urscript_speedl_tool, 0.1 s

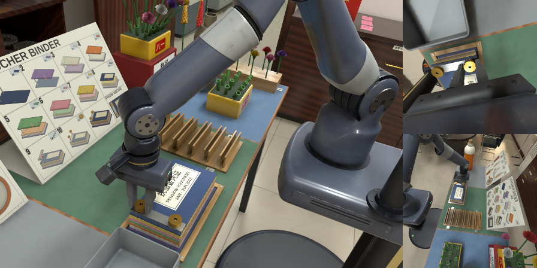R -65 536 489, 1 100 1, -94 0 33, 27. Base. Camera 621, 7 58 81, 99 -11 0

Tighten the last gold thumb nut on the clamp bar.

speedl(in_tool([0.000, 0.000, 0.000, -0.03, -0.02, 1.73]), a=5)
rq_move(255)
set_base([0.000, 0.000, 0.00])
